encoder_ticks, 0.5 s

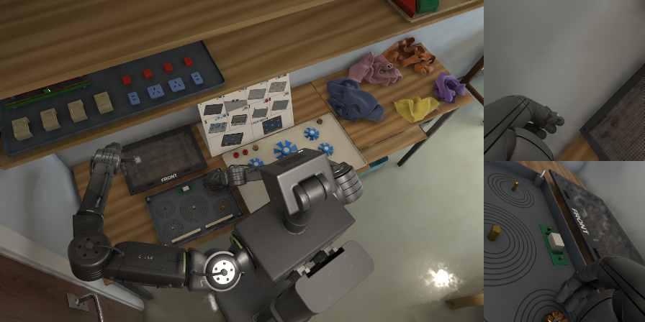R joints 31 24 -69 103 13 -64 42, 435 16 28, 0 -1 -100, 86 51 0, 35, tips 13 16 104, 20 63 105, 5 63 105, -8 34 55, -18 33 50. L joints 113 56 -123 95 85 -42 28, 599 279 283, 0 0 -100, -97 26 0, 81, tips 13 10 103, 18 -89 104, 3 -90 105, -11 -90 102, -24 -88 86. Torso joints 761. Base. Camera -79 292 1362, 37 -30 -88, -57 -82 4
2402,2317,1259,3221,2199,1323,2527,35,13,16,104,20,63,105,5,63,105,-8,34,55,-18,33,50,3339,2683,653,3127,3017,1572,2367,81,13,10,103,18,-89,104,3,-90,105,-11,-90,102,-24,-88,86,761,0,0,2048

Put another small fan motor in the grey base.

2457,2484,1323,3331,2406,1359,2370,37,12,14,105,20,64,105,5,64,105,-8,34,55,-17,33,51,3340,2683,653,3127,3016,1572,2368,81,13,10,103,18,-89,104,3,-90,105,-11,-90,102,-24,-88,86,761,0,0,2048
